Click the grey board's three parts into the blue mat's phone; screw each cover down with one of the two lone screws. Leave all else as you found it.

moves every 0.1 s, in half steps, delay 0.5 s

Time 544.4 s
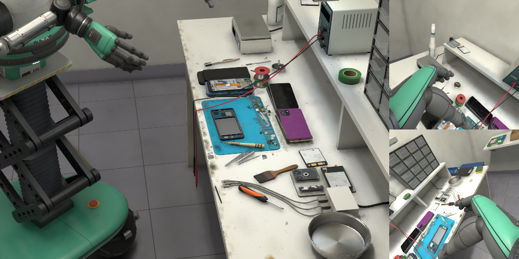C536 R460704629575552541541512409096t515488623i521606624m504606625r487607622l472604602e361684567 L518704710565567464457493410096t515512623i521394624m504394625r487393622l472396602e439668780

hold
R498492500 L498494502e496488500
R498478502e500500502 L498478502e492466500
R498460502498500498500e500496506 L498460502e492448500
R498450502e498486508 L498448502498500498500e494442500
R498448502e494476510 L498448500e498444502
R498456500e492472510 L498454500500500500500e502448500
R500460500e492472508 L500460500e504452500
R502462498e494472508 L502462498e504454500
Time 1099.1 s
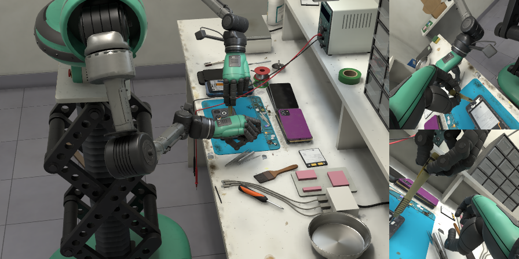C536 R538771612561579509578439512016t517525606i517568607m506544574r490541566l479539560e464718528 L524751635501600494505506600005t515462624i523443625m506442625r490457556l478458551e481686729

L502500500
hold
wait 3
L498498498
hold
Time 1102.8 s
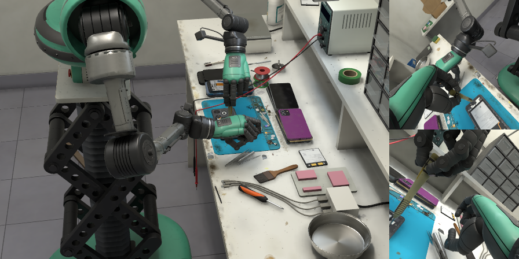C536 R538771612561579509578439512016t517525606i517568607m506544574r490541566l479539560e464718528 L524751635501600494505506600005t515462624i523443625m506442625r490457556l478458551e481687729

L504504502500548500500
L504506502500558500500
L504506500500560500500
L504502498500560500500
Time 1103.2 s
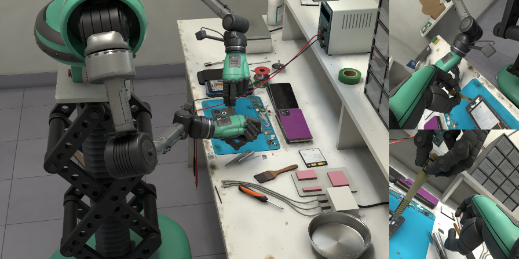C536 R538771612561579509578439512016t517525606i517568607m506544574r490541566l479539560e464718528 L524751635501600494511506599005t515462624i523443625m506442625r490457556l478458551e482687728

L502502500502560500500
L502504500502560500500
L502504498502560500500
L504502498502556500500
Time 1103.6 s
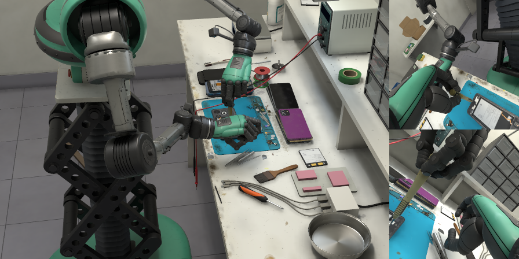C536 R538771612561579509578439512016t517525606i517568607m506544574r490541566l479539560e464718528 L525751635499600493548507588005t515462624i523443625m506442624r490457556l478458551e488689720

L502502498502544500500
L502504500502530500500
hold
L500502502500504500500
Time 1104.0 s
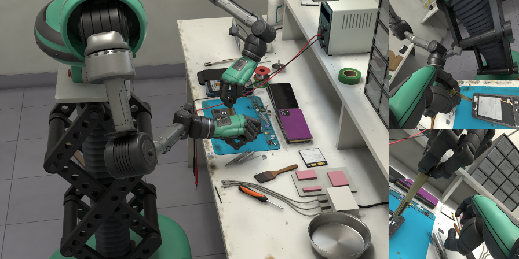C536 R538771612561579509578439512016t517525606i517568607m506544574r490541566l479539560e464718528 L525751635496600494581506559005t515462624i523443625m506442624r490457556l478458551e495689709

hold
hold
L500498500
hold
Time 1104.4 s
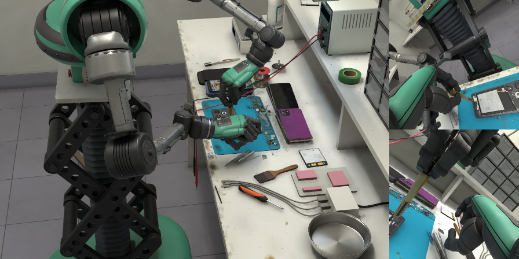C536 R538771612561579509578439511016t517525606i517568607m506544574r490541566l479539560e464718528 L526751635495600496592506538005t515462624i523443625m506442624r490457556l478458551e499688702

L500498500
L500496500
hold
L500498502
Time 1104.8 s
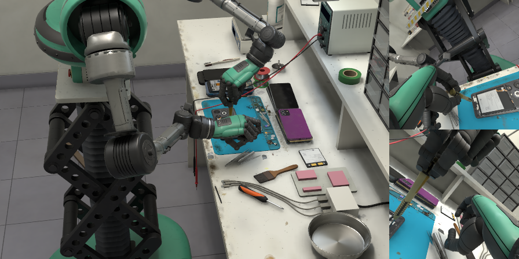C536 R538771612561579509578439512016t517525606i517568607m506544574r490541566l479539560e464718528 L526751635495600495592506538005t515462624i523443625m506442624r490457556l478458551e499688702

hold
hold
hold
L500498500
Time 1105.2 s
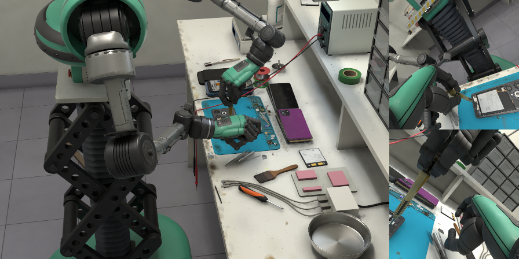C536 R538771612561579509578439512016t517525606i517568607m506544574r490541566l479539560e464718528 L526751635495600495592506538005t515462624i523443625m506442624r490457556l478458551e499688703

L500496500
hold
hold
hold
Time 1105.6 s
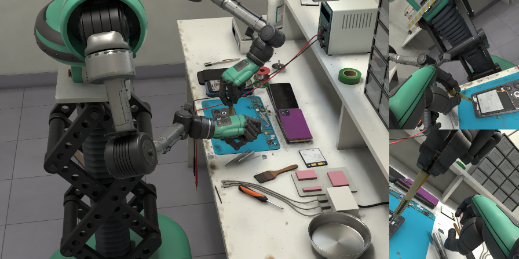C536 R538771612561579509578439512016t517525606i517568607m506544574r490541566l479539560e464718528 L526751635495600495592506538005t515462624i523443625m506442624r490457556l478458551e498688703

hold
hold
hold
L500500502
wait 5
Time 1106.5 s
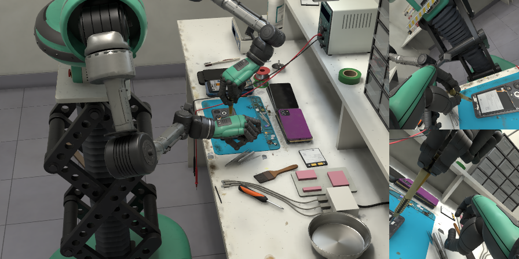C536 R538771612561579509578439512016t517525606i517568607m506544574r490541566l479539560e464718528 L526750635495600495592506538005t515462624i523443625m506442624r490457556l478458551e498688703

hold
L500500498
hold
L500502500
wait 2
Lt499490497m500504498
hold
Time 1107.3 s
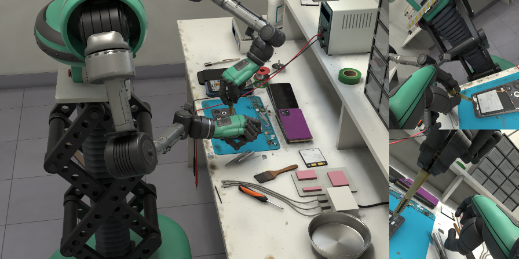C536 R538771612561579509578439512016t517525606i517568607m506544574r490541566l479539560e464718528 L526751635495600495592506538005t515462624i523443625m506442624r490457556l478458551e499688703

hold
hold
L500500500500504500500
L500500500500520500500
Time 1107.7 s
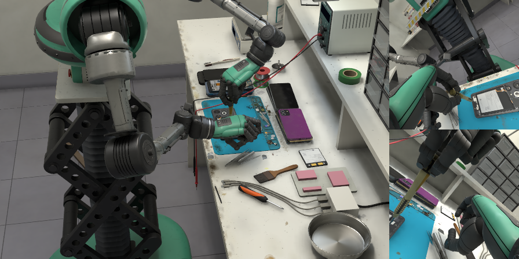C536 R538771612561579509578439512016t517525606i517568607m506544574r490541566l479539560e464718528 L526751635495600495592506538005t515462624i523443625m506442624r490457556l478458551e498688703

L500500498500542500500
L502500496500566498500
L502500494500582498500
L500500494500590498500e525476433
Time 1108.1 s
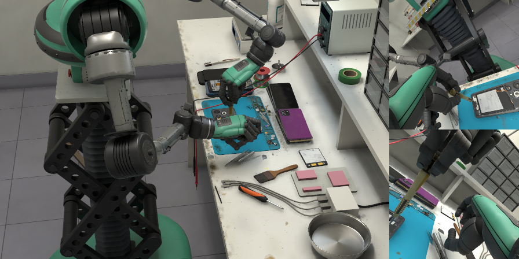C536 R538771612561579509578439512016t517525606i517568607m506544574r490541566l479539560e464718528 L526751635495600495593506537005t514462624i523443625m506442625r490457556l478458551e499688703

L500500494502588498500e525460441
L500502496502574500500
L500502498502556500500
L500500498500530500500
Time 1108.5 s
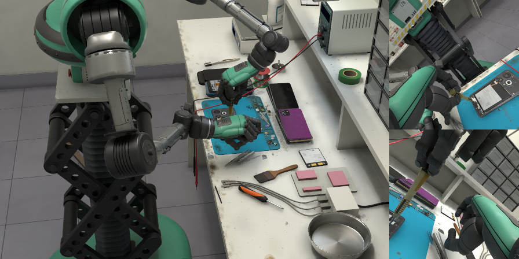C536 R538771612561579509578439512016t517525606i517568607m506544574r490541566l479539560e464718528 L526751635494600497600505494005t514462624i523443625m506442625r490457556l478458551e503686692

hold
Lt501490497m500505498
hold
hold
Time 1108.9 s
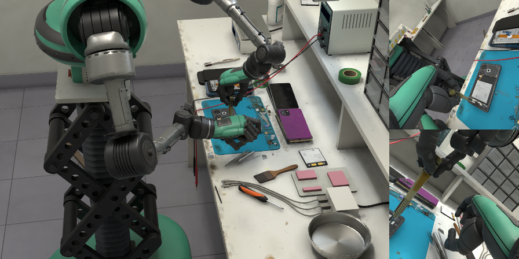C536 R538771612561579509578439511016t517525606i517568607m506544574r490541566l479539560e464718528 L526751634494600501581505442005t514462624i523443625m506442624r490457556l478458551e506680682

L500498500
L500494500500496500500
L500494502500478500500e500496510
L500498504502454500500
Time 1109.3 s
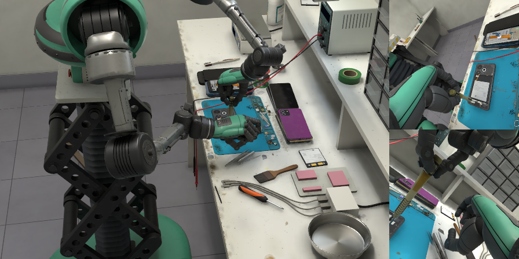C536 R538771612561579509578439512016t517525606i517568607m506544574r490541566l479539560e464718528 L526751634494600501579505439005t514462624i523443625m506442624r490457556l478458551e506680682

L498500506502426498500
R498500500 L496500506502408498500e487516559
L496498506502400500500
L498498504500398500500
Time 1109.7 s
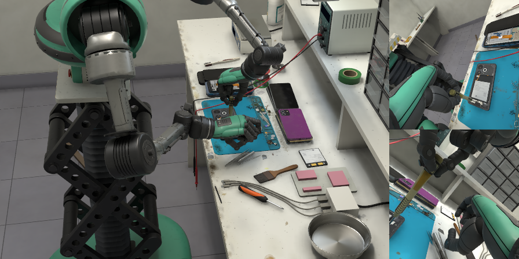C536 R538771612561579509578439512016t517525606i517568607m506544574r490541566l479539560e464718528 L526750634494600500583505444005t514462624i523443625m506442625r490457556l478458551e506680683

L496498504500398500500e464512590
L496498504500398500500
L494498504500398498500
L494498502500398498500e444500590
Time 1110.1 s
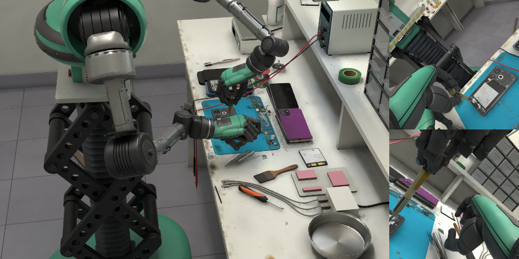C536 R538771612561579509578439512016t517525606i517568607m506544574r490541566l479539560e464718528 L526750635495600500600505504005t514462624i523443625m506442625r490457556l478458551e503683694

L494498500500400498500t502490496i499506498
L494498498500400498500
L494498498500404498500
L494498498500408498500
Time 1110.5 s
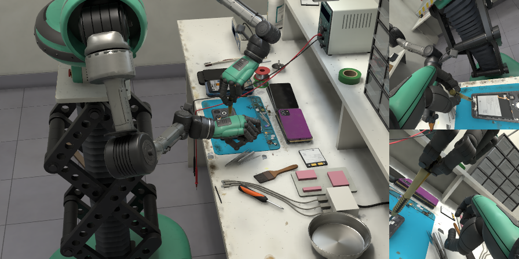C536 R538771612561579509578439512016t517525606i517568607m506544574r490541566l479539560e464718528 L525750635497600498570504572005t514462624i523443625m506442625r490457556l478458551e494686713

L494498496498412498500e453520530
L494500494498414498500e441562511
L496500494500410498500e446576494
L500500496502402498500
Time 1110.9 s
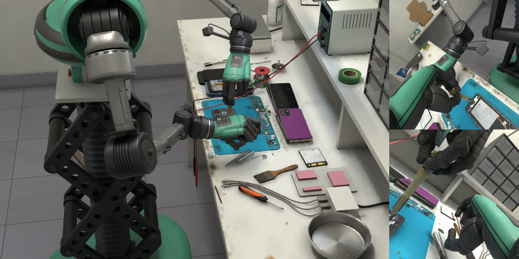C536 R538771612561579509578439512016t517525606i517568607m506544574r490541566l479539560e464718528 L524750635499600498504502600005t515462624i524443625m506442625r490457556l478458551e483684728

L502498494500398498500
L502498494500396498500
L502500494502396498500
L502500496502398498500e510566408
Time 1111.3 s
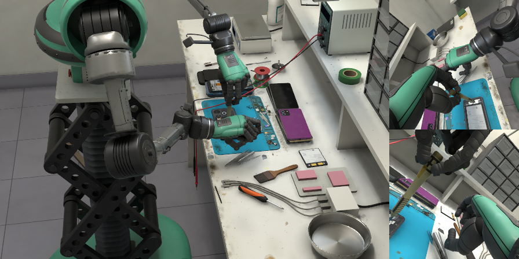C536 R538771612561579509578439512016t517525606i517568607m506544574r490541566l479539560e464718528 L523750634500600498442502582005t515462623i524443625m506442625r490457556l478458551e472693731

L502500496502406498500
L502500496502424498500
L500500498504448500500
L498500500504474500500
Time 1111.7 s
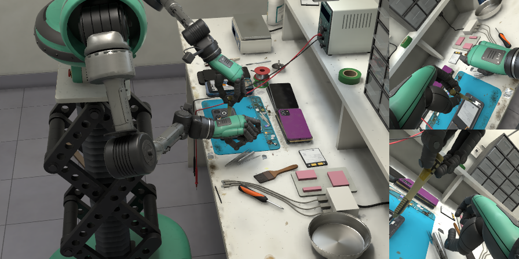C536 R538771612561579509578439512016t517525606i517568607m506544574r490541566l479539560e464718528 L524750634502600499402502520005t515462623i524443625m506442625r490457556l478458551e469708720

hold
hold
hold
L500500502
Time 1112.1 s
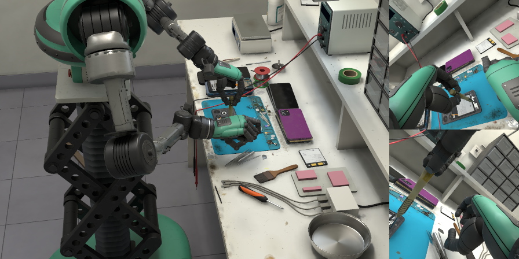C536 R538771612561579509578439512016t517525606i517568607m506544574r490541566l479539560e464718528 L525750633503600501406503465005t515462623i524443625m506442625r490457556l478458551e471717704

L502502504
L502502504
hold
hold
hold
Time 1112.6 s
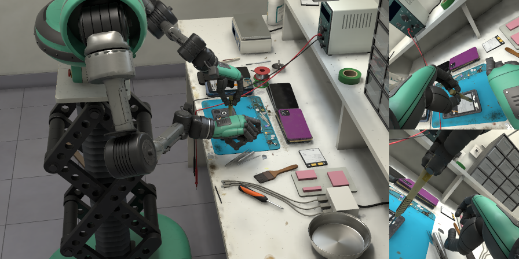C536 R538771612561579509578439512016t517525606i517568607m506544574r490541566l479539560e464718528 L524750633503600502408503462005t515462623i524443625m506442625r490457556l478458551e471718702

L498500500
hold
hold
hold
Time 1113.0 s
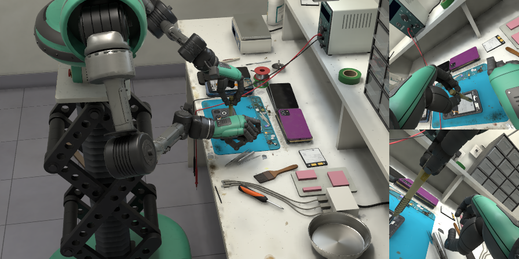C536 R538771612561579509578439512016t517525606i517568607m506544574r490541566l479539560e464718528 L525751634502600502408503462005t515462623i524443625m506442625r490457556l478458551e471718703

hold
hold
L500498500
hold
hold
hold
hold
L500500498
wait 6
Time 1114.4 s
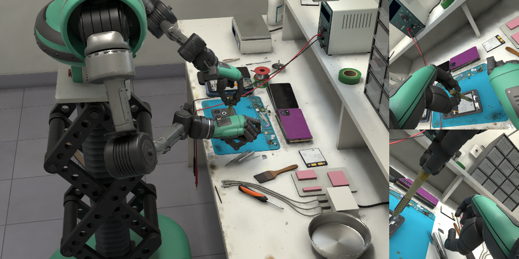C536 R538771612561579509578439512016t517525606i517568607m506544574r490541566l479539560e464718528 L524751634502600502408503462005t515462623i524443625m506442625r490457556l478458551e471718703

hold
hold
hold
L500502500
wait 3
L498498502
hold
L500498500
hold
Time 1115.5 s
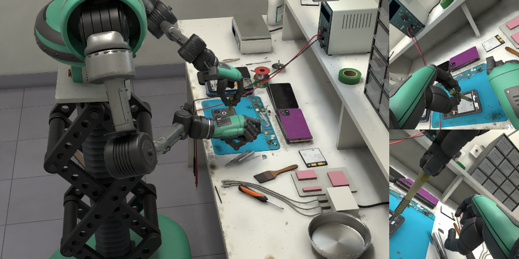C536 R538771612561579509578439512016t517525606i517568607m506544574r490541566l479539560e464718528 L524751634502600502408503462005t515462623i524443625m506442625r490457556l478458551e471718703

L500498500
hold
hold
hold
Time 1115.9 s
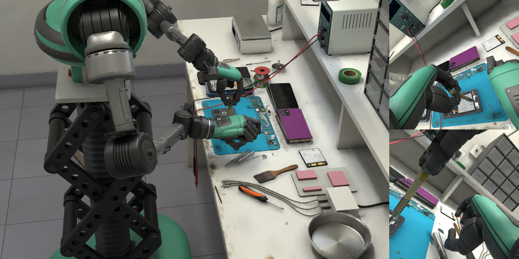C536 R538771612561579509578439512016t517525606i517568607m506544574r490541566l479539560e464718528 L524751634502600502408503462005t515462623i524443625m506442625r490457556l478458551e471718703

L502498500
hold
hold
L500500500
hold
hold
hold
L498500500
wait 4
L500500500
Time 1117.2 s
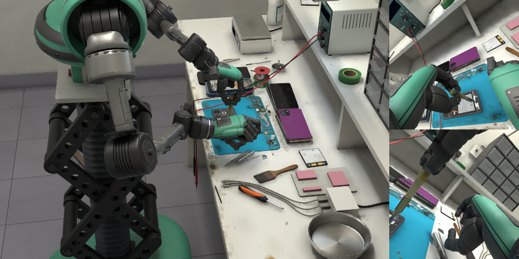C536 R538771612561579509578439512016t517525606i517568607m506544574r490541566l479539560e464718528 L525751634502600502408503462005t515462623i524443625m506442625r490457556l478458551e471718703

L500502500
hold
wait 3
L500500500
hold
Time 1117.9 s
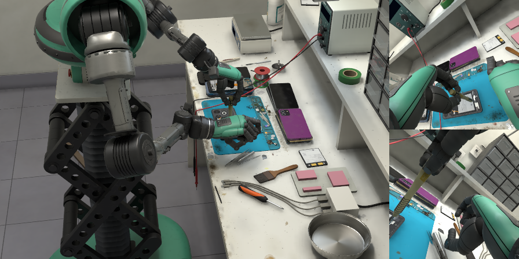C536 R538771612561579509578439512016t517525606i517568607m506544574r490541566l479539560e464718528 L524751634502600502408503462005t515462623i524443625m506442625r490457556l478458551e471718703

hold
hold
hold
hold
hold
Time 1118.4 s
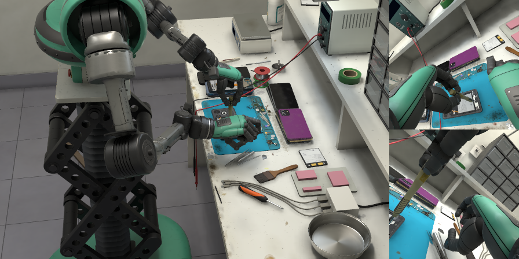C536 R538771612561579509578439512016t517525606i517568607m506544574r490541566l479539560e464718528 L524751634502600502408503462005t515462623i524443625m506442625r490457556l478458551e471718703

L500498500
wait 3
L500498500
hold
L502498500
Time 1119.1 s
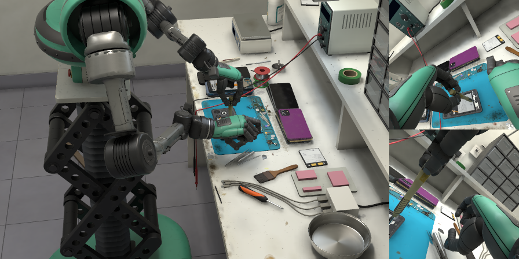C536 R538771612561579509578439512016t517525606i517568607m506544574r490541566l479539560e464718528 L524751634502600502408503462005t515462623i524443625m506442625r490457556l478458551e471718703

hold
hold
hold
hold
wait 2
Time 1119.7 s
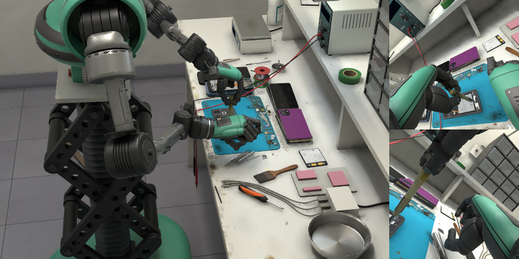C536 R538771612561579509578439512016t517525606i517568607m506544574r490541566l479539560e464718528 L525751634502600502408503462005t515462623i524443625m506442625r490457556l478458551e471718703

hold
hold
hold
hold
L498502500
hold
L500500500
Le506496504
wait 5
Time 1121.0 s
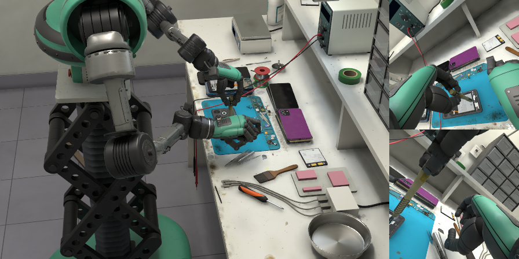C536 R538771612561579509578439512016t517525606i517568607m506544574r490541566l479539560e464718528 L524751634502600502408503462005t515462623i524443625m506442625r490457556l478458551e471718703

L500500500
hold
hold
hold
L500500500
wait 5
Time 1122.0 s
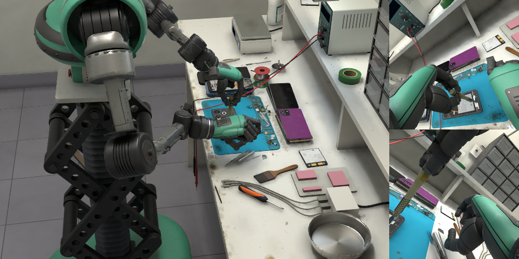C536 R538771612561579509578439512016t517525606i517568607m506544574r490541566l479539560e464718528 L525751634502600502408503462005t515462623i524443625m506442625r490457556l478458551e471717703

hold
hold
Lt502491497i499507497
hold
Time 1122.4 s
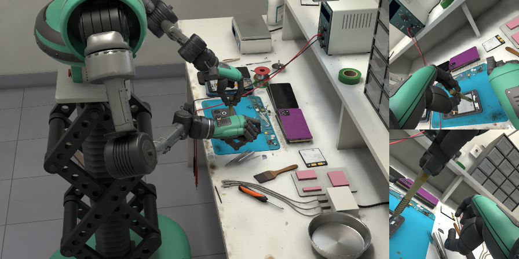C536 R538771612561579509578439512016t517525606i517568607m506544574r490541566l479539560e464718528 L525751634502600502408503462005t515462623i524443625m506442625r490457556l478458551e471717703

hold
L500498500
hold
L498498498
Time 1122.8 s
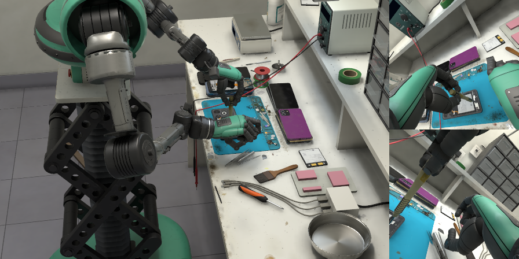C536 R538771612561579509578439512016t517525606i517568607m506544574r490541566l479539560e464718528 L525751634502600502408503462005t515462623i524443625m506442625r490457556l478458551e471717703

hold
hold
L498498504
L496498506
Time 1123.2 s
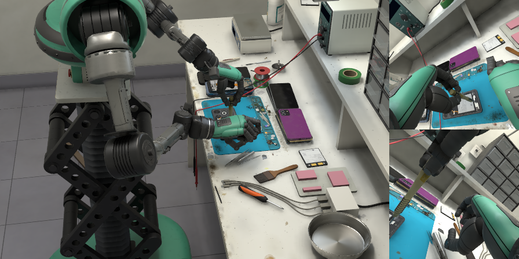C536 R538771612561579509578439512016t517525606i517568607m506544574r490541566l479539560e464718528 L525751634502600502408503462004t515462624i524443625m506442624r490457556l478458551e471717703

hold
hold
hold
hold
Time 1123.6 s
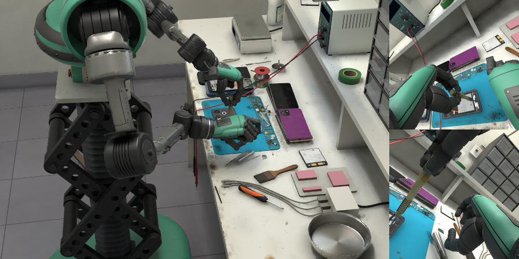C536 R538771612561579509578439512016t517525606i517568607m506544574r490541566l479539560e464718528 L524751634502600502408503462004t515462624i524443625m506442624r490457556l478458551e471717703

hold
hold
hold
L498500500
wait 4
L500500500
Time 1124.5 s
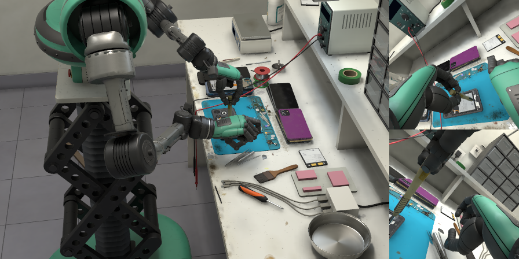C536 R538771612561579509578439512016t517525606i517568607m506544574r490541566l479539560e464718528 L524751634502600502408503462004t515462624i524443625m506442624r490457556l478458551e471717704

L500502500
hold
hold
hold
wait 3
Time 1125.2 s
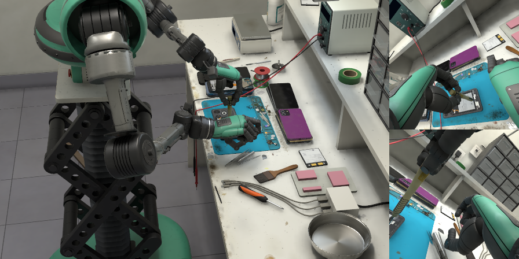C536 R538771612561579509578439512016t517525606i517568607m506544574r490541566l479539560e464718528 L524751634502600502408503462004t515462624i524443625m506442624r490457556l478458551e471717704

hold
hold
hold
hold
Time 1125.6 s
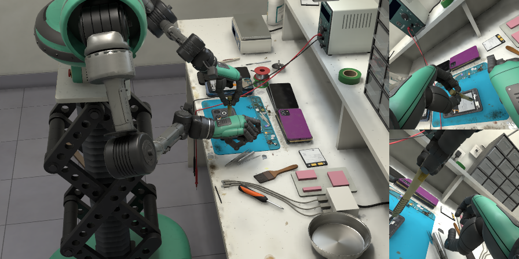C536 R538771612561579509578439512016t517525606i517568607m506544574r490541566l479539560e464718528 L524751634502600502408503462004t515462624i524443625m506442624r490457556l478458551e471717704

hold
hold
hold
hold
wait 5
